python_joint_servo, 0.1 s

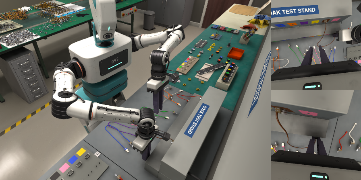R joints 105 31 -112 80 103 -76 38, 554 -185 49, 6 1 -100, 14 -99 0, 11. L joints 116 13 -97 88 106 -81 83, 477 -20 187, 20 -11 -97, 14 -98 14, 28. Torso joints 270. Base. Camera 809 -541 820, -52 56 -65, 72 69 2
right.servo_j([1.836, 0.534, -1.955, 1.396, 1.805, -1.328, 0.655])
right.gripper.move(0.011)
left.servo_j([2.027, 0.226, -1.688, 1.533, 1.858, -1.419, 1.453])
left.gripper.move(0.028)
torso.move(0.270)
base.move(0.000, 0.000, 0.000)

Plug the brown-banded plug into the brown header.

right.servo_j([1.829, 0.529, -1.949, 1.369, 1.769, -1.280, 0.647])
right.gripper.move(0.000)
left.servo_j([2.021, 0.224, -1.690, 1.521, 1.858, -1.419, 1.443])
